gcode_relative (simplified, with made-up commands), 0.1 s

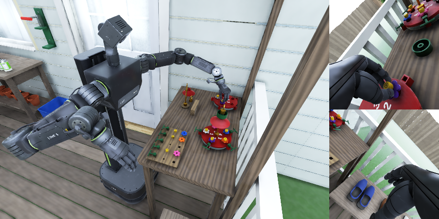R 402 -379 249, 0 0 -100, 99 17 0, 81, tips 13 -10 103, 18 89 104, 3 90 105, -11 90 102, -24 88 86. L 593 430 74, 12 -7 -99, -84 53 -14, 9, tips 13 -27 105, 20 -50 105, 5 -48 105, -8 -35 49, -18 -35 44. Base. Camera 711 -630 774, -38 68 -62, 88 48 0

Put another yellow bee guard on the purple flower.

T1 G91 G1 X-0.3 Y-0.2 Z0.1
T2 G91 G1 X0.0 Y0.0 Z0.0 A0.0 B0.0 C0.0 S0.0
